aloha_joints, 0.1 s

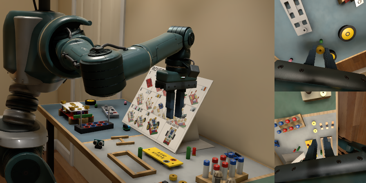R joints 114 102 -101 128 -86 103 -68, 279 -420 220, 0 0 -100, -100 -10 0, 19. L joints 102 76 -119 90 -87 72 59, 429 481 94, 1 0 -100, -72 69 -1, 23. Torso joints 407. Base. Camera -278 -1185 471, 49 85 -20, 87 -49 5
[1.772, 1.319, -2.075, 1.565, -1.519, 1.255, 1.034, 0.21, 1.983, 1.781, -1.756, 2.238, -1.499, 1.791, -1.194, 0.18, 0.407, 0.000, 0.000, 0.000]

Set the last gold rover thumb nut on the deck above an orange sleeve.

[1.780, 1.417, -2.062, 1.741, -1.582, 1.281, 1.503, 0.00, 1.982, 1.781, -1.756, 2.238, -1.499, 1.791, -1.194, 0.18, 0.407, 0.000, 0.000, 0.000]
